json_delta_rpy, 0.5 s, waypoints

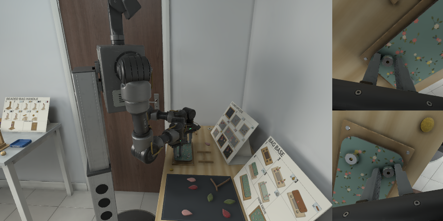R 341 -24 44, 0 0 -100, -98 -18 0, 27. L 471 104 44, 0 0 -100, -98 -18 0, 27. Base. Camera -65 -976 714, 31 89 -34, 94 -34 -2

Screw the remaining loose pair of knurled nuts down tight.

{"right": {"position": {"x": -0.4, "y": 0.5, "z": -0.9}, "rotation": {"roll": 0.1, "pitch": -0.1, "yaw": 27.1}, "grip": 0.00}, "left": {"position": {"x": 0.0, "y": -0.4, "z": -0.3}, "rotation": {"roll": 0.3, "pitch": 0.0, "yaw": 26.7}, "grip": 0.00}, "base": {"forward": 0.1, "left": 0.0, "turn_left": 0.0}}
